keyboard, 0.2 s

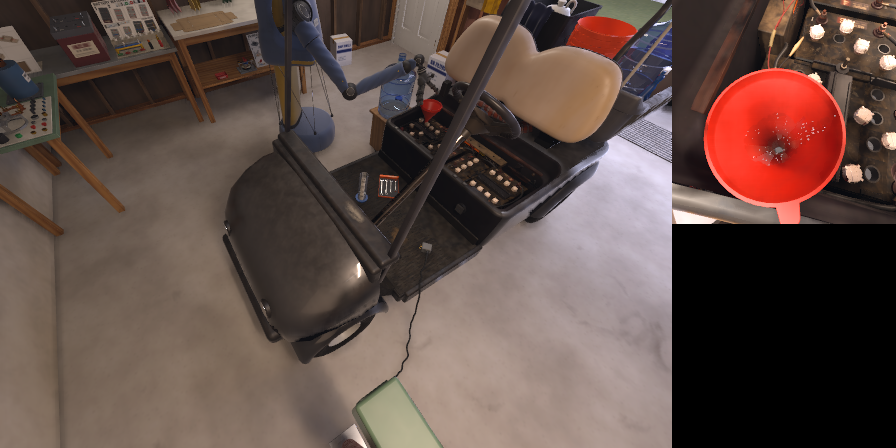R 680 1124 1947, 40 82 -41, -72 0 -69, 152, tips 0 -109 166, 15 107 168, -15 107 168. Base. Camera 1822, 0 81 59, 100 0 0

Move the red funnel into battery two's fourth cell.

> d2 f3 s1 thumb 0 5 4 index 0 -4 3 middle 0 -5 3
